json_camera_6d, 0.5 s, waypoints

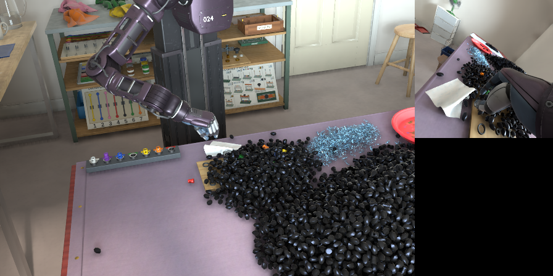R 10 -6 1337, 31 76 57, 95 -21 -23, 8, tips 13 25 104, 13 54 106, 6 37 62, -8 34 55, -18 33 50. Base. Camera 733, -7 -87 -49
{"arm": {"position": [0.010, -0.006, 1.337], "rotation": [0.056, -0.616, 0.786, 0.949, -0.212, -0.234], "gripper": 0.008, "thumb": [0.013, 0.025, 0.104], "index": [0.013, 0.054, 0.106], "middle": [0.006, 0.037, 0.062], "ring": [-0.008, 0.034, 0.055], "little": [-0.018, 0.033, 0.050]}, "base": [0.000, 0.000, 0.000]}

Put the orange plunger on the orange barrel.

{"arm": {"position": [0.117, -0.010, 1.330], "rotation": [-0.470, -0.370, 0.802, 0.839, -0.468, 0.276], "gripper": 0.008, "thumb": [0.013, 0.025, 0.104], "index": [0.013, 0.054, 0.105], "middle": [0.006, 0.037, 0.062], "ring": [-0.008, 0.034, 0.055], "little": [-0.018, 0.033, 0.049]}, "base": [0.000, 0.000, 0.000]}
